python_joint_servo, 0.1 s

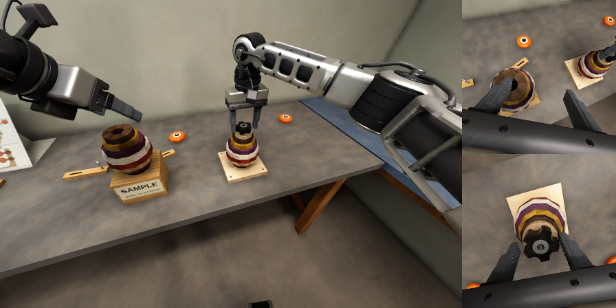R joints 91 17 -81 63 -94 98 -144, 554 -97 177, 0 0 -100, -17 99 0, 62. L joints 67 52 -34 126 -109 98 37, 451 196 297, 60 -23 -77, -36 -93 0, 82. Torso joints 404. Base. Head -6 43. Camera 122 -9 463, 73 -8 -68, -10 -99 0
right.servo_j([1.583, 0.291, -1.417, 1.099, -1.634, 1.713, -2.509])
right.gripper.move(0.062)
left.servo_j([1.165, 0.905, -0.598, 2.198, -1.902, 1.718, 0.646])
left.gripper.move(0.082)
torso.move(0.404)
base.move(0.000, 0.000, 0.000)
head.move(-0.105, 0.750)

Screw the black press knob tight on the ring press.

right.servo_j([1.587, 0.290, -1.423, 1.095, -1.628, 1.709, -2.856])
